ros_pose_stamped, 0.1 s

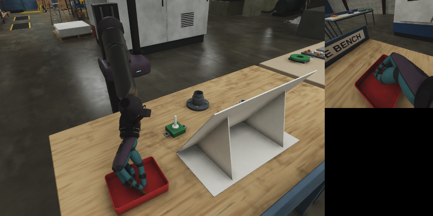R 855 -151 895, 60 26 -75, 40 -92 0, 0, tips 15 39 124, 16 53 125, 6 43 72, -10 40 64, -21 39 58. Base. Camera 1182 -214 1374, -76 33 -56, 42 91 -4
pose: {position: {x: 0.8549, y: -0.1505, z: 0.8946}, orientation: {x: -0.917, y: -0.191, z: -0.344, w: 0.072}}
gripper: {position: 0.0000}
thumb: {thumb_x: 0.0150, thumb_y: 0.0394, thumb_z: 0.1241}
index: {index_x: 0.0164, index_y: 0.0533, index_z: 0.1253}
middle: {middle_x: 0.0058, middle_y: 0.0433, middle_z: 0.0722}
ring: {ring_x: -0.0096, ring_y: 0.0401, ring_z: 0.0639}
little: {little_x: -0.0210, little_y: 0.0390, little_z: 0.0579}
base: {forward: 0.0000, left: 0.0000, turn_left: 0.000}

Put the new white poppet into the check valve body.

pose: {position: {x: 0.8550, y: -0.1505, z: 0.8945}, orientation: {x: -0.917, y: -0.191, z: -0.344, w: 0.072}}
gripper: {position: 0.0064}
thumb: {thumb_x: 0.0151, thumb_y: 0.0321, thumb_z: 0.1241}
index: {index_x: 0.0155, index_y: 0.0626, index_z: 0.1252}
middle: {middle_x: 0.0058, middle_y: 0.0433, middle_z: 0.0747}
ring: {ring_x: -0.0096, ring_y: 0.0402, ring_z: 0.0650}
little: {little_x: -0.0210, little_y: 0.0390, little_z: 0.0594}
base: {forward: 0.0001, left: 0.0000, turn_left: 0.000}
